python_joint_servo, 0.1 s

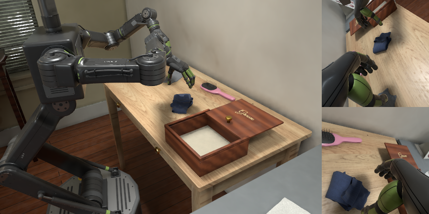R joints 88 18 -88 100 -127 101 -77, 509 -36 132, 0 0 -100, 91 -42 -1, 85, tips 15 -3 124, 21 97 125, 4 97 126, -13 97 122, -27 96 106. L joints 53 51 -29 100 92 -92 -32, 464 243 171, -1 1 -100, -34 94 1, 60, tips 15 -9 124, 21 -84 125, 4 -85 125, -13 -85 122, -28 -87 109. Torso joints 352. Base. Camera 252 -1089 647, 13 85 -51, 98 -18 -6
right.servo_j([1.540, 0.306, -1.539, 1.746, -2.219, 1.771, -1.337])
right.gripper.move(0.085)
right.move_thumb(0.015, -0.003, 0.124)
right.move_index(0.021, 0.097, 0.125)
right.move_middle(0.004, 0.097, 0.126)
right.move_ring(-0.013, 0.097, 0.122)
right.move_little(-0.027, 0.096, 0.106)
left.servo_j([0.922, 0.887, -0.504, 1.752, 1.602, -1.605, -0.556])
left.gripper.move(0.060)
left.move_thumb(0.015, -0.009, 0.124)
left.move_index(0.021, -0.084, 0.125)
left.move_middle(0.004, -0.085, 0.125)
left.move_ring(-0.013, -0.085, 0.122)
left.move_little(-0.028, -0.087, 0.109)
torso.move(0.352)
base.move(0.000, 0.000, 0.000)

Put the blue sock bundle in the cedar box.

right.servo_j([1.533, 0.301, -1.544, 1.742, -2.226, 1.766, -1.333])
right.move_thumb(0.015, -0.003, 0.125)
right.move_little(-0.027, 0.097, 0.106)
left.servo_j([0.925, 0.885, -0.505, 1.749, 1.602, -1.607, -0.556])
left.move_ring(-0.013, -0.084, 0.121)
